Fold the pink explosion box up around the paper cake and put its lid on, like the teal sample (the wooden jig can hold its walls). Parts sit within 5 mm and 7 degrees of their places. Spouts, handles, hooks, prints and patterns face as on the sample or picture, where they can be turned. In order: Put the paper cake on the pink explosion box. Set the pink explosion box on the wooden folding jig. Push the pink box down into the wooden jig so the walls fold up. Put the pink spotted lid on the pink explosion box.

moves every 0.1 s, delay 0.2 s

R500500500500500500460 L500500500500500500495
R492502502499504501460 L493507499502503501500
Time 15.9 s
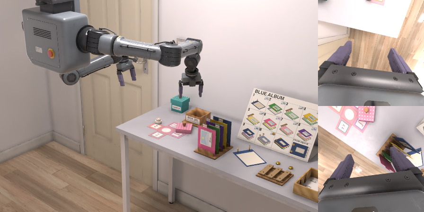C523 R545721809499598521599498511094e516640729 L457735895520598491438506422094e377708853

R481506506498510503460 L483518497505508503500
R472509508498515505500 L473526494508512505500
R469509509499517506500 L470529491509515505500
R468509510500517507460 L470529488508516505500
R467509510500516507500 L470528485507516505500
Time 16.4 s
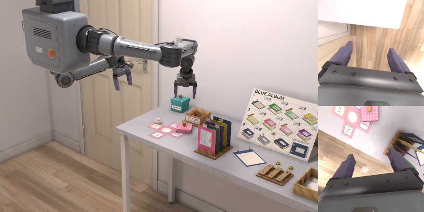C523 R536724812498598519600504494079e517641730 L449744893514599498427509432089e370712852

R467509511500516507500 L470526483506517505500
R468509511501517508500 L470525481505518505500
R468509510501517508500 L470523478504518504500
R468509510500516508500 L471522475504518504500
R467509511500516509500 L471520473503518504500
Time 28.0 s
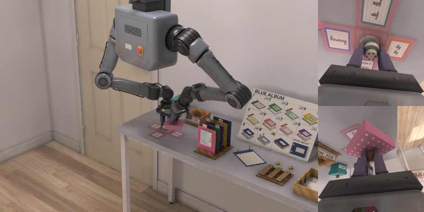C523 R521762817468585541421500438020e594689728 L515790851500600500424499565039e428713849

hold
hold
hold
L500500500500500500540
L500500500500500500540
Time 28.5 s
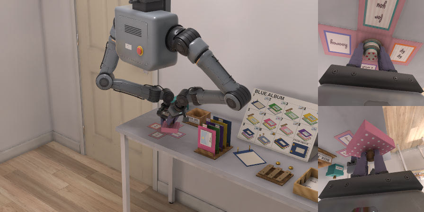C523 R519762812468585541421500438020e593689725 L515792851500600500424500565039e428714849

L500500500500500500540
L500500500500500500540
L500500500500500500537
hold
hold
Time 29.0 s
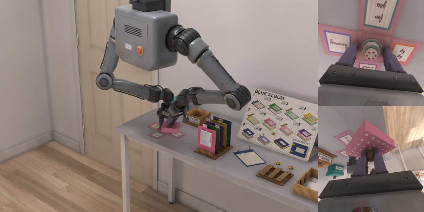C523 R519762812468585541421500438020e593689725 L515792851500600500424500565079e428714849

hold
hold
hold
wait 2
L495494494
L489488488
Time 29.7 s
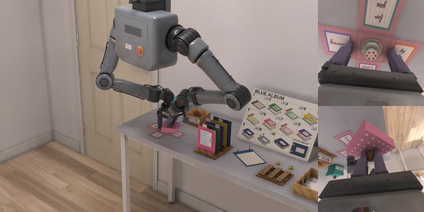C523 R519762812468585541421500438020e593689725 L515792851500600500424500565089e428714849

L483492482
L481499479
L484505482
L489509487
L495510493
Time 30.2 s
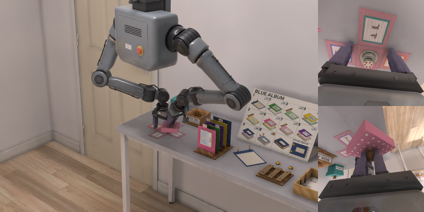C523 R519762812468585541421500438020e593689725 L507790842500600500424500565089e422711854

L498509498
L500505500
L500503500500500500500
hold
hold
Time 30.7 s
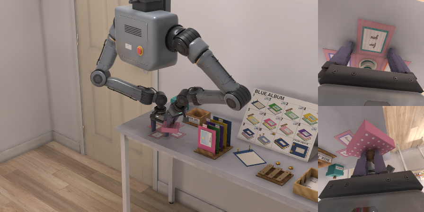C523 R519762812468585541421500438020e593689725 L505793840500600500424500565089e421711853

R500500500 L499503501500500500482
hold
hold
hold
hold
hold
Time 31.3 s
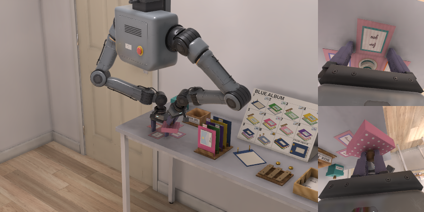C523 R519762813468585541421500438020e593689725 L505793840500600500424500565077e421711853

hold
L499503500500500500494
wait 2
L500492500
L500479500
L501464501
L505456503
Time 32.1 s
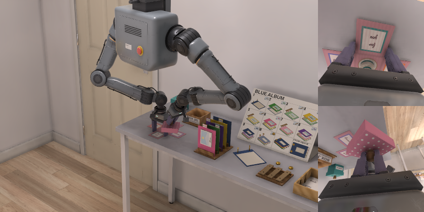C523 R519762812468585541421500438020e593689725 L505790840500600500424500565076e420710856

L519464512
L534479522
L543490526
L545497528
L545500529
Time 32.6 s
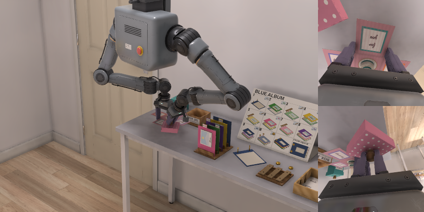C523 R519762812468585541421500438020e593689725 L516773847500600500424500565076e430714859

L545500529
L543499527
L540499526
L536500523
L531501520
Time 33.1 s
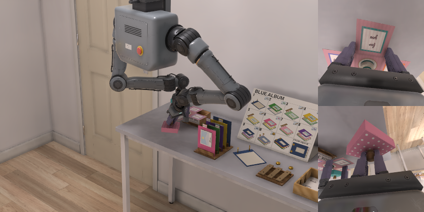C523 R519762812468585541421500438020e593689725 L540773862500600500424500565076e453719855

L524505516
L517509511
L509510506
L503509502
L500506500
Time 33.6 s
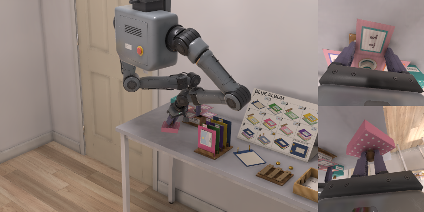C523 R519762812468585541421500438020e593689725 L554775871500600500424500565076e466718855

hold
hold
hold
L500500500500501500510
hold
hold
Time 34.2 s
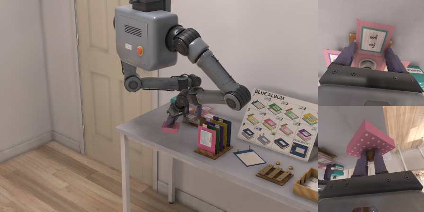C523 R519762812468585541421500438020e593689725 L554777871500600500424500565076e466718854

hold
hold
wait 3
L504493505
L509488510
L515491516
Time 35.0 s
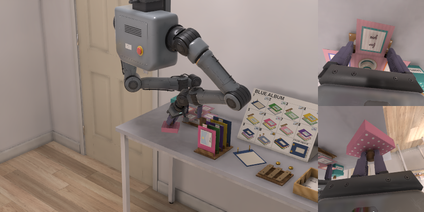C523 R519762812468585541421500438020e593689725 L554777871500600500425500566086e467718855

L517497519500499500500
L516501518
L512504514
L507506508
L503506503
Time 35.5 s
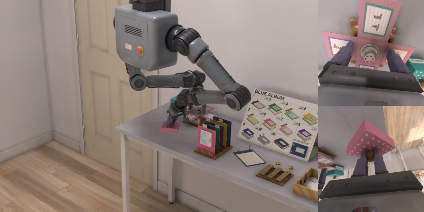C523 R519762813468585541421500438020e593689725 L561774880500600500424500565086e474717857

L501504501
hold
L500500500
hold
hold
